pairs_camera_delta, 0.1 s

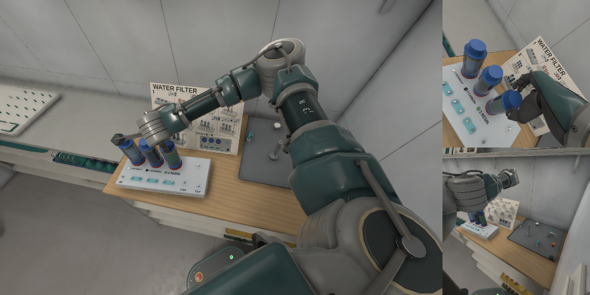R -208 -16 644, 1 56 83, -31 -79 53, 50, tips 15 14 124, 24 80 125, 7 80 125, -10 40 64, -21 39 58. Base. Head -27 56. Camera 736, 0 -56 -83

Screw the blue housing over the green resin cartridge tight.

position x=+1 y=+0 z=-1 rotation rx=-0.1 ry=-14.3 rz=-21.1 grip=+1 thumb thumb_x=+0 thumb_y=+0 thumb_z=+0 index index_x=+0 index_y=+0 index_z=+0 middle middle_x=+0 middle_y=+0 middle_z=+0 ring ring_x=+0 ring_y=-1 ring_z=+2 little little_x=+1 little_y=+1 little_z=+2 | base forward=+0 left=+0 turn_left=+0.0 | head pan=+0.1 tilt=+0.0
